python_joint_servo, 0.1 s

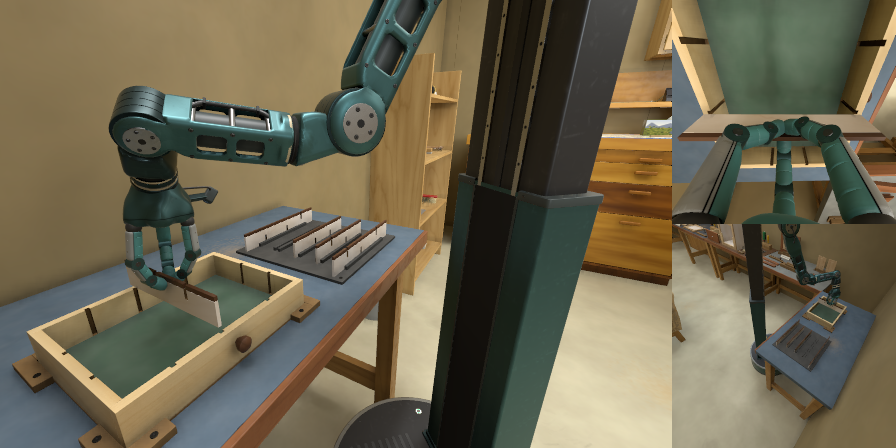R joints -8 20 79 -36 -89 -100, 516 2 935, 3 7 -100, -28 96 6, 1, tips 0 -6 150, 6 3 150, -12 7 152. Torso joints 841. Base. Camera 357 485 1174, -22 -92 -33, -97 23 -1
arm.servo_j([-0.131, 0.346, 1.371, -0.627, -1.561, -1.749])
arm.gripper.move(0.001)
arm.move_thumb(0.000, -0.006, 0.150)
arm.move_index(0.006, 0.003, 0.150)
arm.move_middle(-0.012, 0.007, 0.152)
torso.move(0.841)
base.move(0.000, 0.000, 0.000)

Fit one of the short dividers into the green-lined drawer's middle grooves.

arm.servo_j([-0.138, 0.342, 1.352, -0.637, -1.546, -1.731])
arm.gripper.move(0.025)
arm.move_thumb(0.000, 0.014, 0.135)
arm.move_index(-0.021, -0.012, 0.126)
arm.move_middle(0.021, -0.012, 0.126)
